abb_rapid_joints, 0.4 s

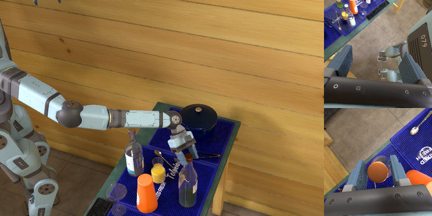R joints 69 53 -85 47 -134 64 87, 703 -779 297, 15 -63 -76, -97 -23 0, 46. L joints 150 34 -124 127 1 33 -61, 360 20 721, -14 -76 -63, -99 17 2, 94. Torso joints 532. Camera 225 -1727 1475, 28 71 -65, 92 -38 -3
T_ROB_R: MoveAbsJ [68.7,52.9,-84.9,47.0,-133.8,64.3,86.6], vmax, fine, tool0;
T_ROB_R: g_MoveTo 46.2;
T_ROB_L: MoveAbsJ [150.2,33.7,-124.4,126.7,0.7,33.0,-61.4], vmax, fine, tool0;
T_ROB_L: g_MoveTo 94.0;
Set_torso [532.3];

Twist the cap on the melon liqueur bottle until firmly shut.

T_ROB_R: MoveAbsJ [65.8,62.0,-84.0,56.6,-125.2,42.1,55.8], vmax, fine, tool0;
T_ROB_L: MoveAbsJ [150.3,33.6,-124.4,126.7,0.7,32.9,-61.4], vmax, fine, tool0;
